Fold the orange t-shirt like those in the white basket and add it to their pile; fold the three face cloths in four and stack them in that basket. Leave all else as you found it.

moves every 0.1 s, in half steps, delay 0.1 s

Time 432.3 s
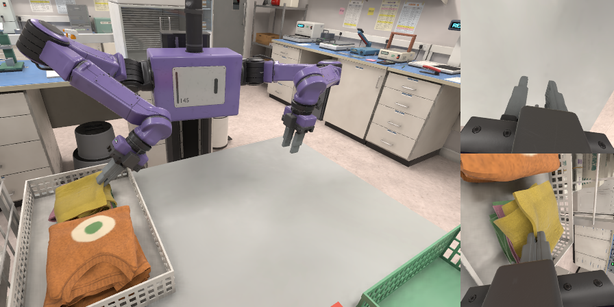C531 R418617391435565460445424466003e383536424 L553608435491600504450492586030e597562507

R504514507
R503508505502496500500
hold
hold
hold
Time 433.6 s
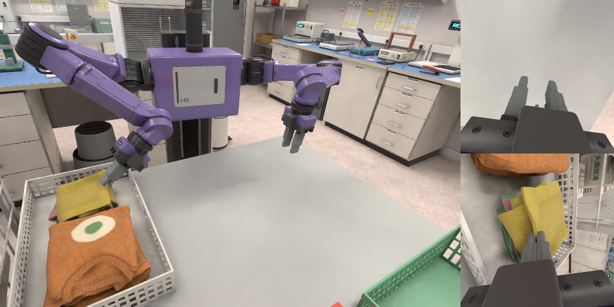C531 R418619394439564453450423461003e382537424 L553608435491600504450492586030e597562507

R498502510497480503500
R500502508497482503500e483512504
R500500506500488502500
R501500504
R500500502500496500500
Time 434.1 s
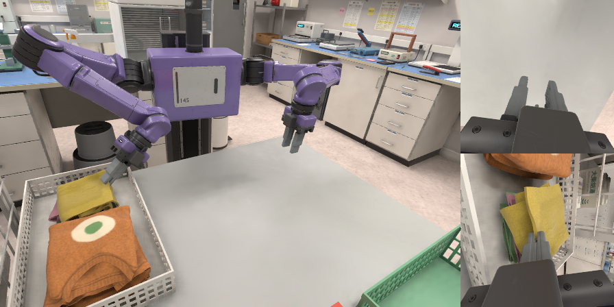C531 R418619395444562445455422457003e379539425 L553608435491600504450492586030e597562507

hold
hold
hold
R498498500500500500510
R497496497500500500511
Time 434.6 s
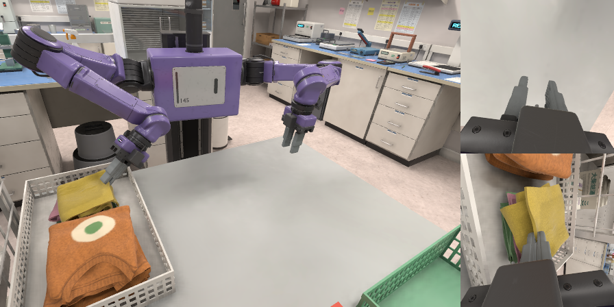C531 R418619395444562445456422457003e378539425 L553608435491600504450492586030e597562507

R497494497
R499492498
R505488505
R511482513500500500508
R522474520505502497500
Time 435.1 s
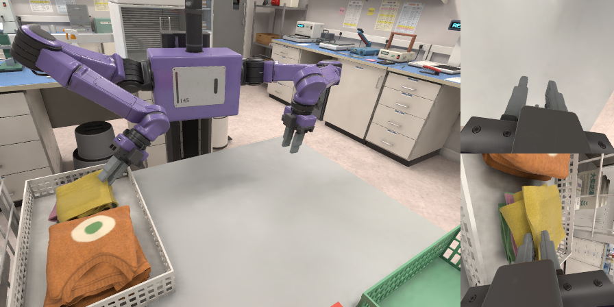C531 R418617396444562445456422457022e378538426 L553608435491600504450492586030e597562507

R529468522508504492507
R535464517515508483500
R535464515521510476507e477496519
R536464511523512473500e466502518
R534462511526512472508
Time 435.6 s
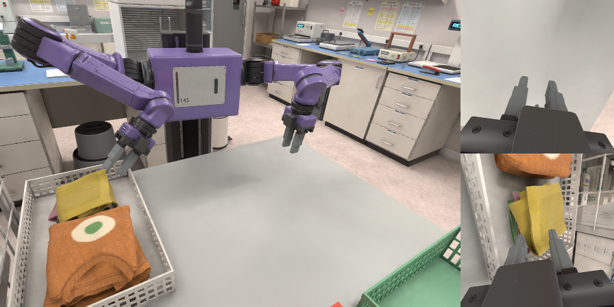C531 R424611399448572453447430452036e378534428 L553608435491600504450492586030e597562507

R534460511524512471500
R534460511524512469511
R532458512523512469500
R532456512523512469510
R530456514523512469500
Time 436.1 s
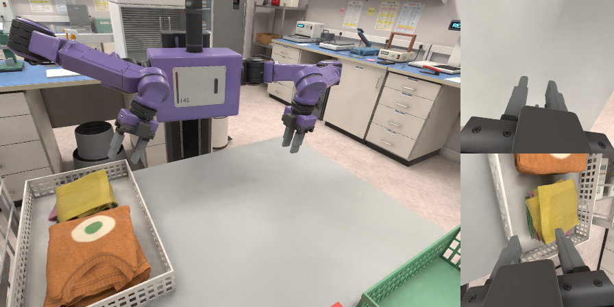C531 R432602402464589473428455447065e371535433 L553608435491600504450492586030e597562507

R531454514521512468511
R530454514521512468500e480508513
R530452514520512470504e483508510
R524460510517510475500
R517468506513508481500
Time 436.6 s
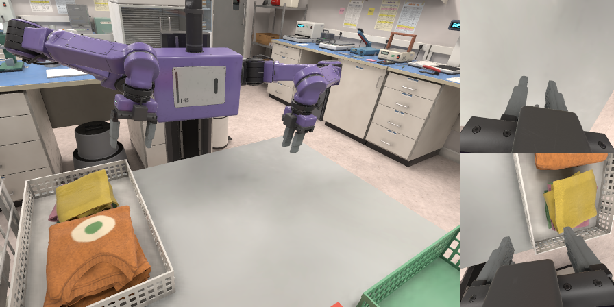C531 R437593405481597488417478448080e367536436 L553608435491600504450492586030e597562507

R509480504
hold
hold
hold
hold
R509498506502500499500 L499492506500500500507
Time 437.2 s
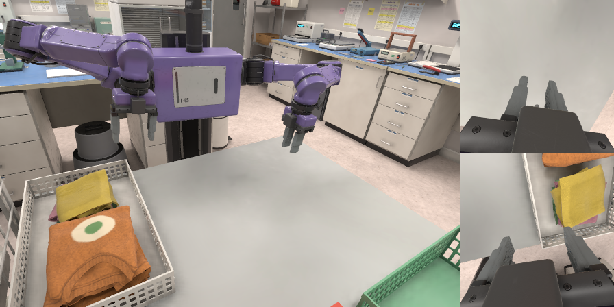C531 R439590405488599493415486450080e366536436 L553608435491600504450492586030e597562507

R517496515503500497505 L495486511500500500520
R529492524 L493476519
R537488532503500495503 L492470523500500500533
R542486536503502495500 L491466527
R544484538504502493500 L491464529500500500540e502492515
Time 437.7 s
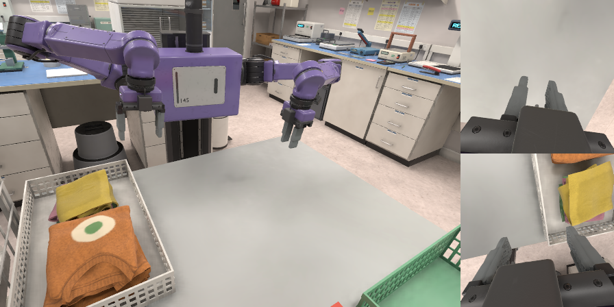C531 R444588410490599495414489450088e369533436 L552603439491600504450493586051e597559509

R544486536504500493500 L489464528500500500525
R544486536504500493505e520486493 L489464528500500500518
R546486537504500493500 L489464528
R544486536504500493500 L491464529500500500506
R537488532503500495500 L492470525
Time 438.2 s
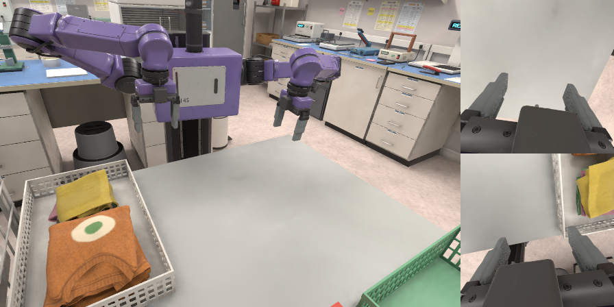C531 R453586417494600497414494450093e373530435 L550596444492600503450493586094e598558512

R527490523503500495500 L493478519
R517494515 L496488509
hold
hold
hold
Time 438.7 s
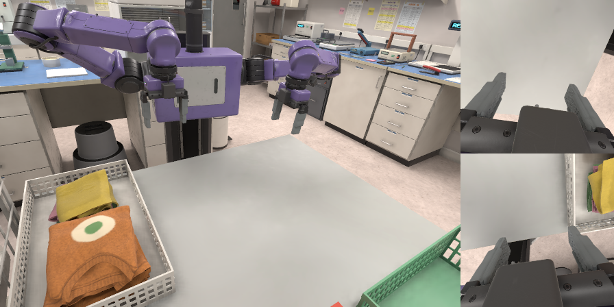C531 R457584421497600499414497450093e376527435 L549593447492600503450493586094e598556514

hold
hold
hold
hold
hold
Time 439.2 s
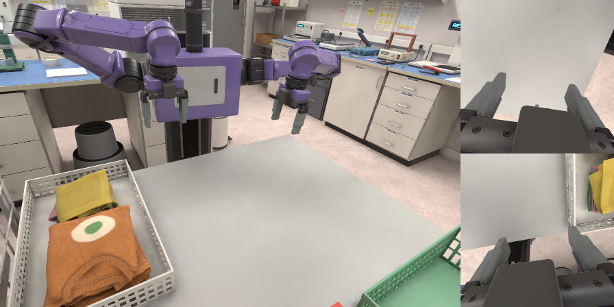C531 R457584421497600499414497450093e376527435 L549593447492600503450493586094e598556514

hold
hold
hold
hold
hold
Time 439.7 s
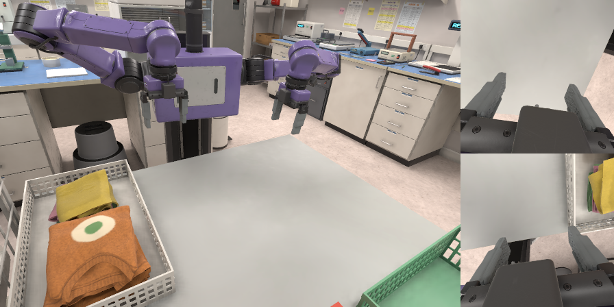C531 R457584421497600499414497450093e376527435 L549593447492600503450493586094e598556514

done
